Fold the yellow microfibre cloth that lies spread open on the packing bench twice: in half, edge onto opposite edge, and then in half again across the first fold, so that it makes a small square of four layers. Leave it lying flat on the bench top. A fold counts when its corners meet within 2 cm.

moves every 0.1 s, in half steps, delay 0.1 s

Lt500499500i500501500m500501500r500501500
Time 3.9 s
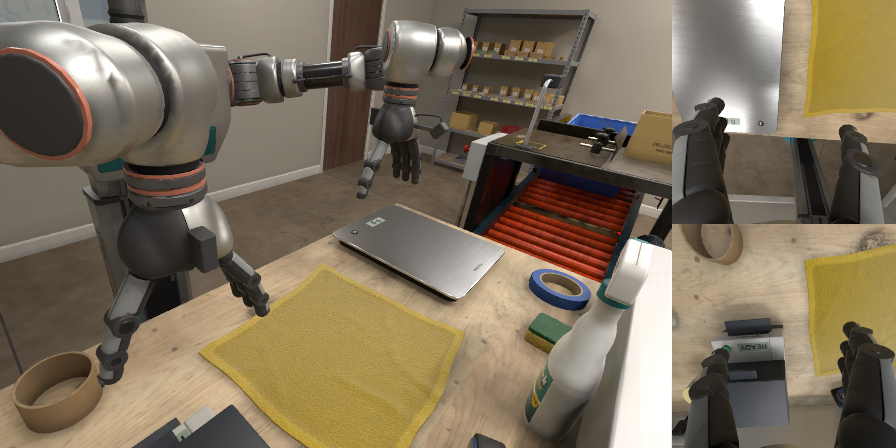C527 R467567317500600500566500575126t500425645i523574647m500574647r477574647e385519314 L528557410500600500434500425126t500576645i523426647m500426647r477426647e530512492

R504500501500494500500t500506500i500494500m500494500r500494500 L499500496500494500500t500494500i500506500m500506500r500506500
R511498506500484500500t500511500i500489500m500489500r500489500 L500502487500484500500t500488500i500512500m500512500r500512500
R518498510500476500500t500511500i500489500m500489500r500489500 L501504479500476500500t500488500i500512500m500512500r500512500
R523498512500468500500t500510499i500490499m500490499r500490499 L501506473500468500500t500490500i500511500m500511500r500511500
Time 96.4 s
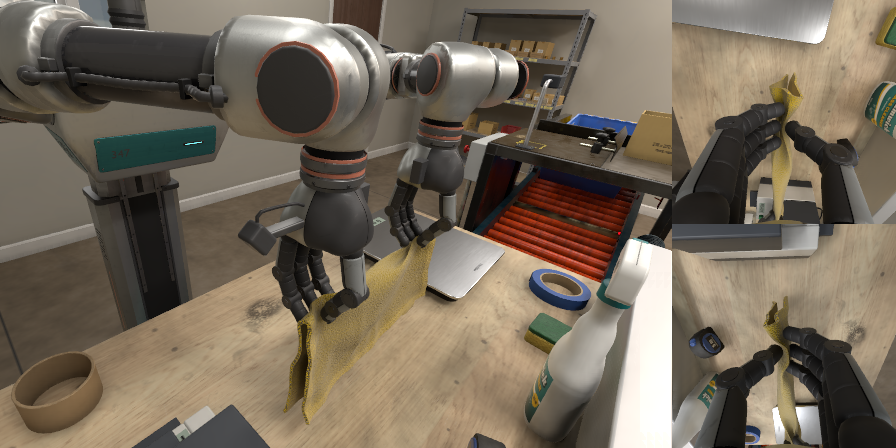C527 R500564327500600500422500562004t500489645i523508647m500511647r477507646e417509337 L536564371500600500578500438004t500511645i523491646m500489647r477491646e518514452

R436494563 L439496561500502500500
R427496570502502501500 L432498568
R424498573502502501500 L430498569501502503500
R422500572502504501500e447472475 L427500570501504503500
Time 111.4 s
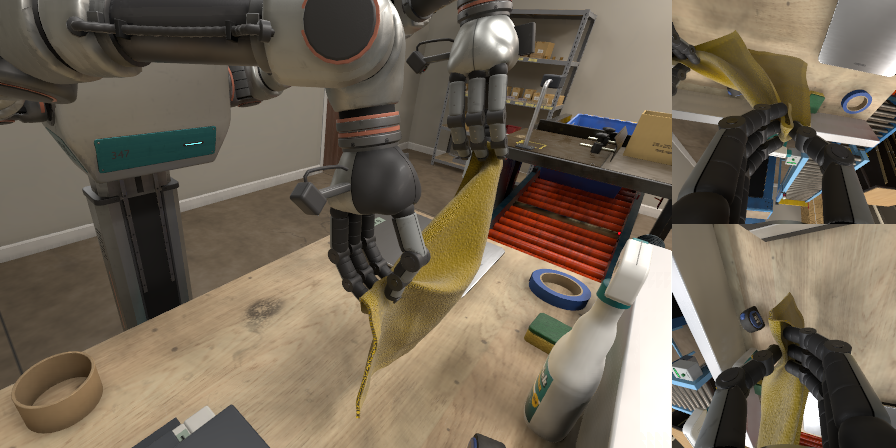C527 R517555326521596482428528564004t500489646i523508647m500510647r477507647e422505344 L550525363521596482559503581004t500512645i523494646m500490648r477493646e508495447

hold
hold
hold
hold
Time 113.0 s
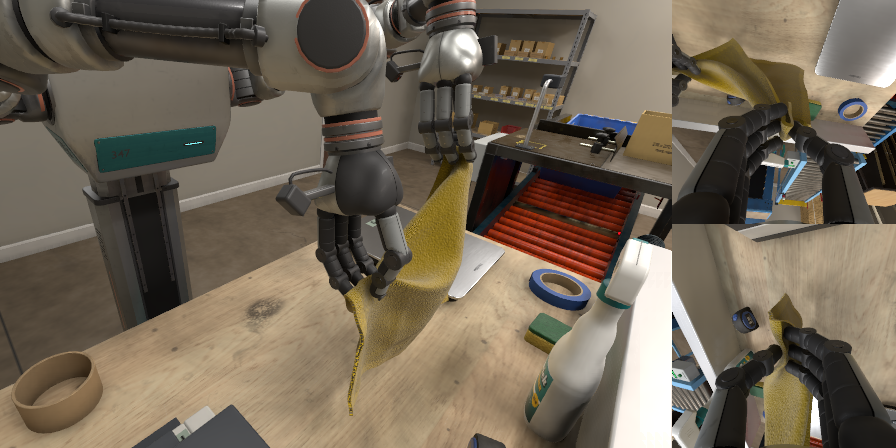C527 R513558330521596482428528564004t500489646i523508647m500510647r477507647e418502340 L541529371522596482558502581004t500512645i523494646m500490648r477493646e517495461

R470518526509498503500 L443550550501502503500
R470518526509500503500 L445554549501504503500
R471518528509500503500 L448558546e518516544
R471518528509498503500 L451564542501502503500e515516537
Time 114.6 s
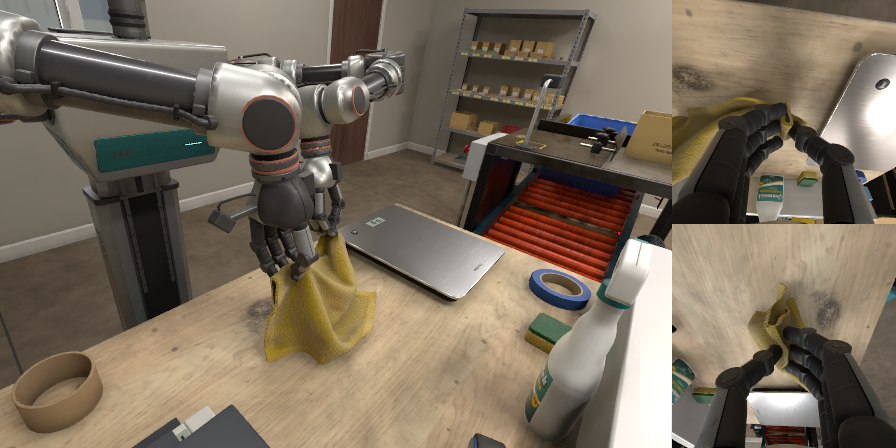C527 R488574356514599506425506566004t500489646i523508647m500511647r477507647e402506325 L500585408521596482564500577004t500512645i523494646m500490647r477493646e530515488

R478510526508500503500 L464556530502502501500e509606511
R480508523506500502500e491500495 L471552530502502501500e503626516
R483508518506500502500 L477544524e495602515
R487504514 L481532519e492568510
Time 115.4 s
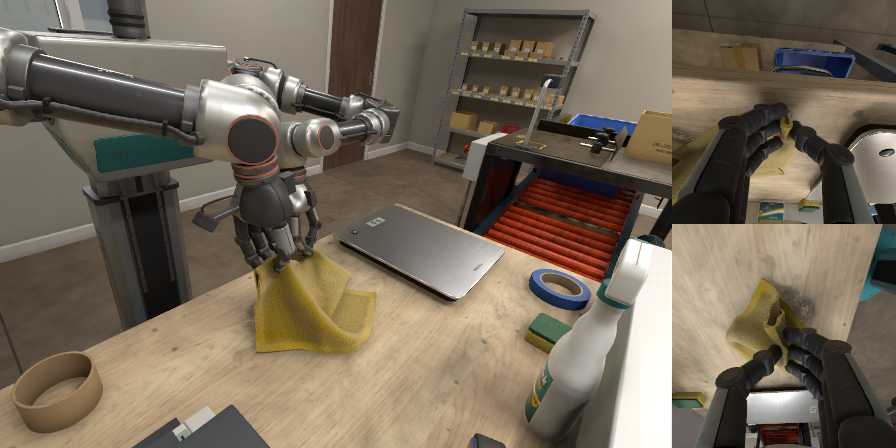C527 R481577364512598513425501566004t500489646i523508647m500511647r477507647e399507323 L489602417521596482566500575004t500512645i523494646m500490647r477493646e530544492

hold
hold
hold
hold
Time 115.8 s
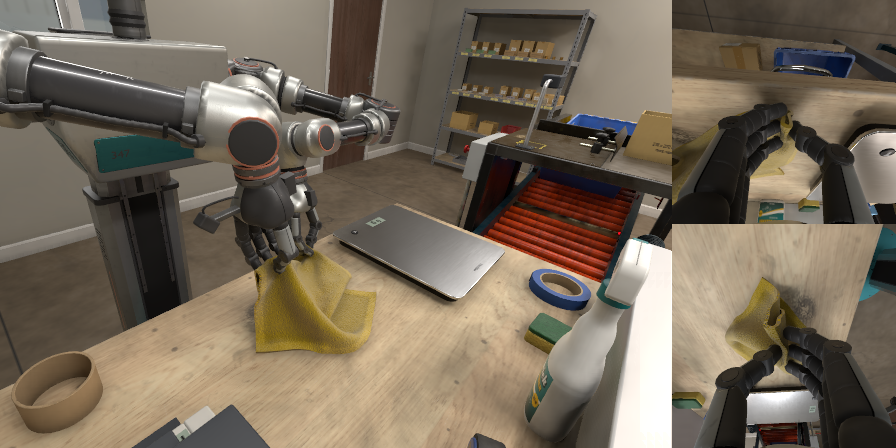C527 R481577364512598513425500566004t500489646i523508647m500511647r477507647e399507323 L489602417521596482566500575004t500512645i523494646m500490647r477493646e530544492

hold
R505494498 L506484496
R511488493 L510468489
R517482489 L518450485
R522478484498502499500 L524436479
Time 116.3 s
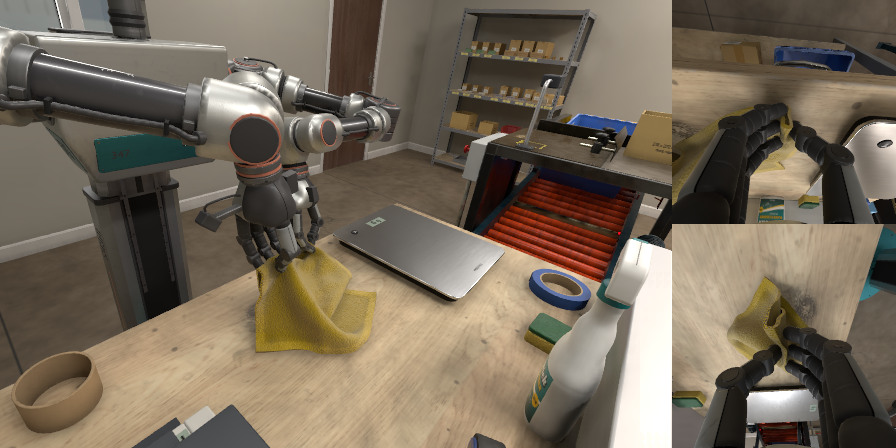C527 R482576363512598513425500566004t500489646i523508647m500511647r477507647e399507323 L490599416521596482566500575004t500512645i523494646m500490647r477493646e531542491

R526474481497502497500 L530424474
R529474478496502494500 L533416471499502497500
R531476477494502494500 L533414471
R534478476493502491500 L534414469499500497500e503452486
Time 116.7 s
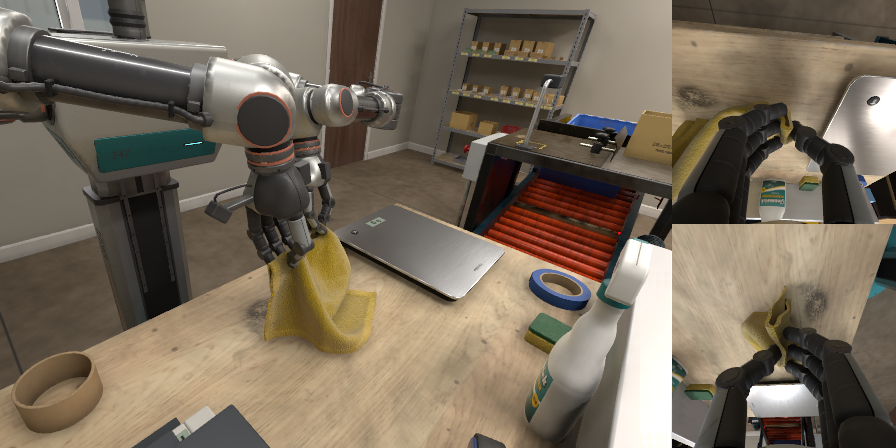C527 R488570359514598511426503567004t500489646i523508647m500511647r477507647e401505325 L497582411521596481566500575004t500512645i523494646m500490647r477493646e531534490

R536480476493502491500e502494505 L534416469497500497500e499450485
R536482474494502494500e513490513 L536416468
R536488474494502494500e516494514 L539416467499500497500
R536492474493502491500 L540420465499500497500
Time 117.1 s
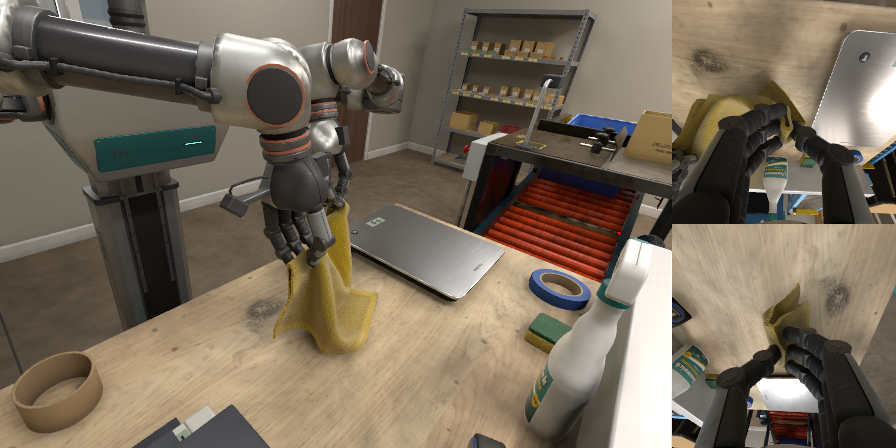C527 R495566354519598506427510567004t500489646i523508647m500511647r477507647e404503328 L504563404523595480566500575004t500512645i523494646m500490647r477493646e531524487

R535494472493500491500 L542422464497500497500
R536494470492502493500 L543422462
R538496471494502494500 L548426459497498497500
R537498473494502492500 L554432455
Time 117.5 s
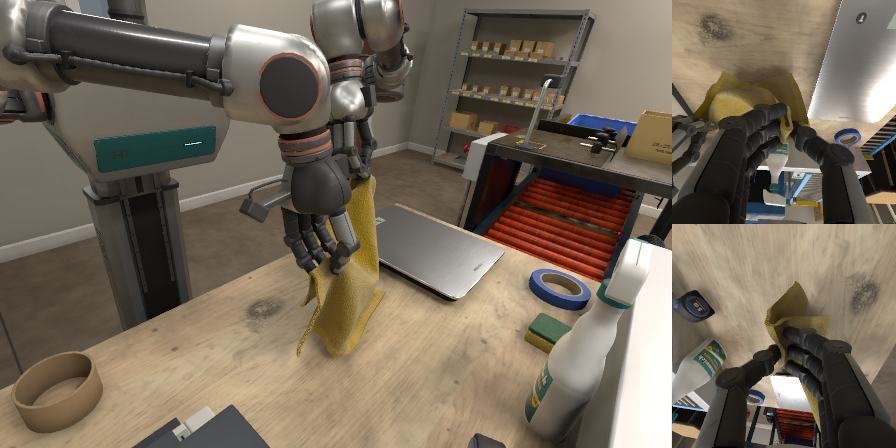C527 R503564347524597501428518567004t500489646i523508647m500511647r477507647e408504330 L514546396523595479567500575004t500512645i523494646m500490647r477493646e529516481

R535498472493502491500 L557442450497500497500
R536498470493502491500 L561450447
R536500470494502492500 L566458444498500495500
R536500470494502492500 L569466441
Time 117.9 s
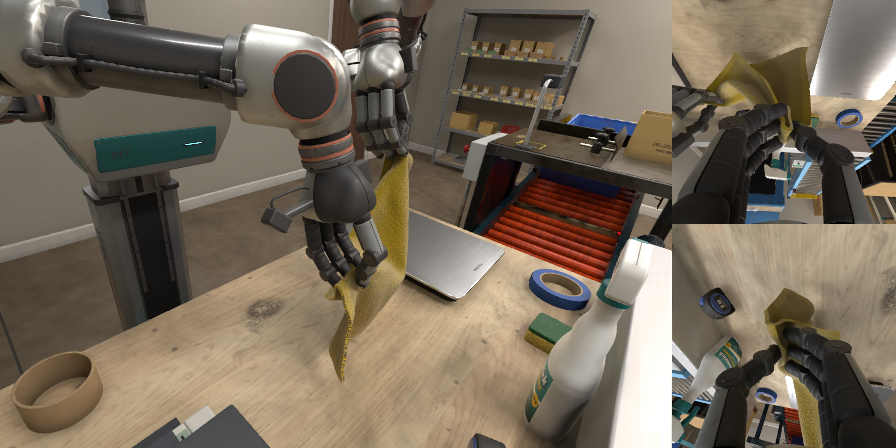C527 R512564341530595496430525567004t500489646i523508647m500511647r477507647e412505333 L526532385524594478566501575004t500512645i523494646m500490647r477493646e526509473

R535500472492502493500 L567474441498500495500
R533500473492502493500 L564480444
R527500476494502494500 L560486449497500497500
R526500479496500494500 L554490453497500497500
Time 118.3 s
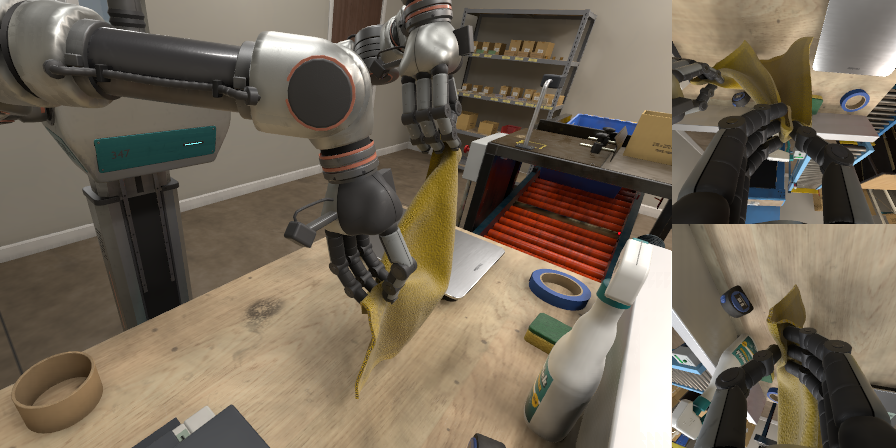C527 R519564334534593491433531567004t500489646i523508647m500510647r477507647e416508336 L541526372526594477566500575004t500512645i523494646m500490647r477493646e521504462

R523500483496500494500 L545494461498500495500
R518500485 L539496467
R513500487497502497500 L531498473
R511500491497502497500 L524500481
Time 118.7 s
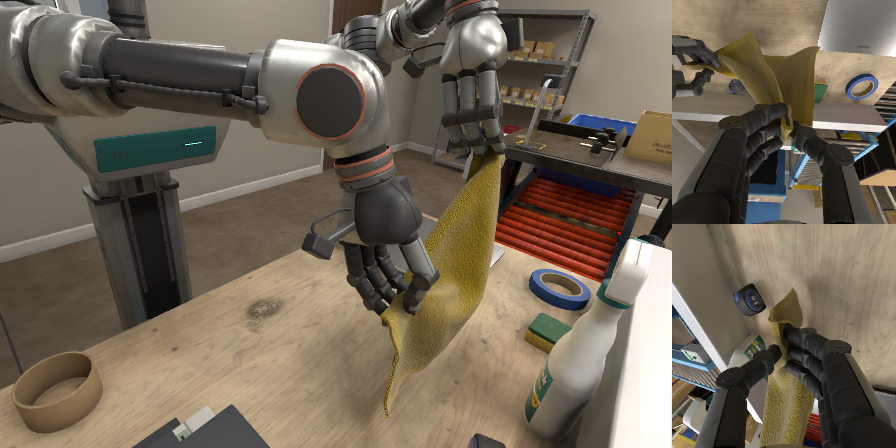C527 R524564330537592489434535566004t500489646i523508647m500510647r477507647e420510339 L551524363527593476566500575004t500512645i523494646m500490647r477493646e514501452

L512500489
L504500495
L500500500499500497500
R500500500
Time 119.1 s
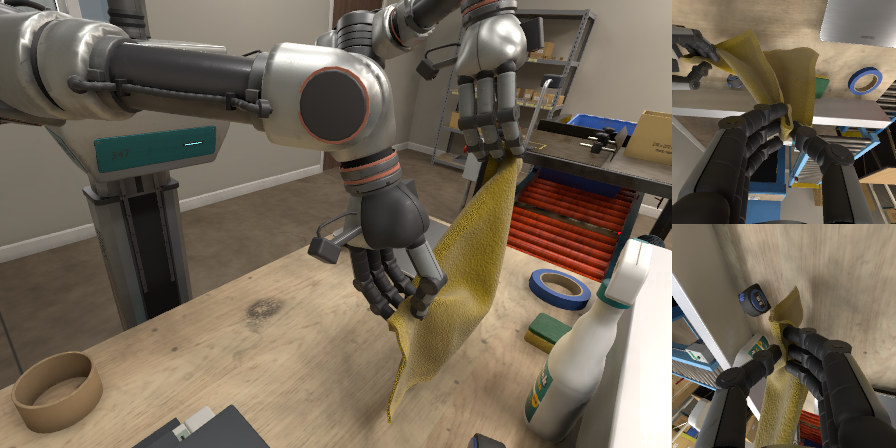C527 R526564329538591487435537566004t500489646i523508647m500510647r477507647e420511340 L554524361528593476566500575004t500512645i523494646m500490647r477493646e511500447

hold
hold
hold
L500500500
